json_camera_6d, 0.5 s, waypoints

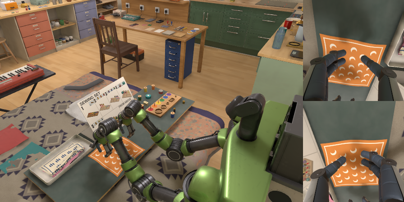R -157 201 1396, 1 82 57, 81 32 -49, 36, tips 0 -27 146, 12 26 147, -12 26 147. L -271 289 1270, 1 83 56, -84 -30 45, 36, tips 0 27 146, 12 -26 146, -12 -26 147. Base. Camera 1042, -1 -83 -56
{"right": {"position": [-0.157, 0.201, 1.396], "rotation": [0.585, -0.463, 0.666, 0.811, 0.324, -0.487], "gripper": 0.036, "thumb": [0.000, -0.027, 0.146], "index": [0.012, 0.026, 0.147], "middle": [-0.012, 0.026, 0.147]}, "left": {"position": [-0.271, 0.289, 1.270], "rotation": [-0.542, 0.478, -0.691, -0.840, -0.299, 0.452], "gripper": 0.036, "thumb": [0.000, 0.027, 0.146], "index": [0.012, -0.026, 0.146], "middle": [-0.012, -0.026, 0.147]}, "base": [0.000, 0.000, 0.000]}

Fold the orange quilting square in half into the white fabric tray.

{"right": {"position": [-0.154, 0.260, 1.441], "rotation": [0.585, -0.464, 0.665, 0.811, 0.324, -0.487], "gripper": 0.036, "thumb": [0.000, -0.027, 0.146], "index": [0.012, 0.026, 0.147], "middle": [-0.012, 0.026, 0.147]}, "left": {"position": [-0.270, 0.348, 1.315], "rotation": [-0.549, 0.476, -0.687, -0.835, -0.302, 0.459], "gripper": 0.036, "thumb": [0.000, 0.027, 0.146], "index": [0.012, -0.026, 0.146], "middle": [-0.012, -0.027, 0.146]}, "base": [0.000, 0.000, 0.000]}
